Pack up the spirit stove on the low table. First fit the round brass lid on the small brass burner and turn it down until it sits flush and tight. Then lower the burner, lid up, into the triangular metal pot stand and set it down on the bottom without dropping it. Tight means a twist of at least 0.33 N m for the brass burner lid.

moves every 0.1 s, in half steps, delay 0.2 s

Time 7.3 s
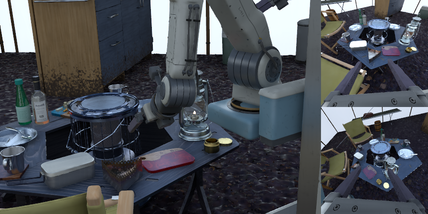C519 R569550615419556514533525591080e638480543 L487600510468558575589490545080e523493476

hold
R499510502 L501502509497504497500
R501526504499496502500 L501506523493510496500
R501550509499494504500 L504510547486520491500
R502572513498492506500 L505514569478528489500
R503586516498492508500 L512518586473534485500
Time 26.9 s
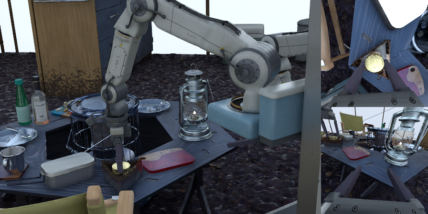C519 R557659611409528529531500595080e599576624 L462657558500600500494500600057e490528542

L500508500
hold
hold
hold
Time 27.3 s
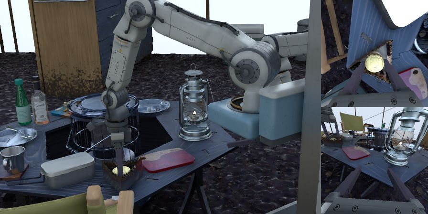C519 R557659611409528529531500595080e599576624 L462659558500600500494500600057e490530542

hold
L500502500500500500510
L500500500500500500506
hold
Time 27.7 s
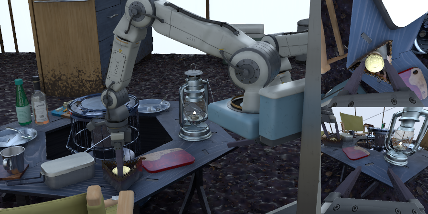C519 R557659611409528529531500595080e599577624 L462659558500600500494500600062e490530542

L500492500
L500482500
L500464500
L500440500
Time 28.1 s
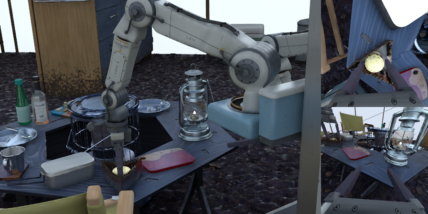C519 R557659611409528529531500595080e599576624 L462659558500600500494500600063e490529542

L503418499
L508402496
L516394490500500500517
L533400481
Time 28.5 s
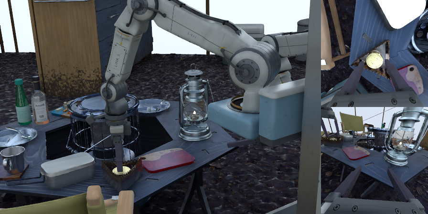C519 R557659611409528529531500595080e599576624 L462650558500600500494500600063e494521540

L546412473
L552434470
L546454475
L531474483
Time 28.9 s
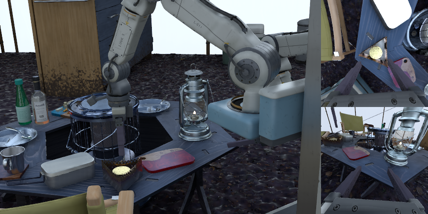C519 R557659611409528529531500595080e599576624 L466635556500600500494500600080e502508536

L518486491
hold
L503498499
hold
